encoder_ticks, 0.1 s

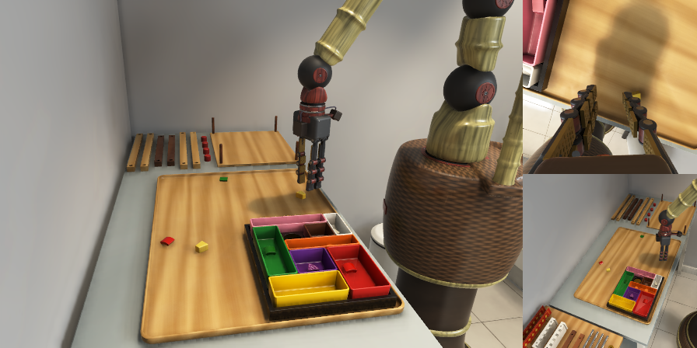R joints -22 1 38 107 1 33 -23, 441 168 946, -1 1 -100, 69 -72 -1, 38. Torso joints 247. Base. Camera 423 1163 1379, 13 -91 -39, -99 -15 3
1801,2062,2485,3266,2064,2428,1782,38,247,0,0,2048

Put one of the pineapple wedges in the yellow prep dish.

1857,2073,2493,3264,2053,2412,1696,38,247,0,0,2048
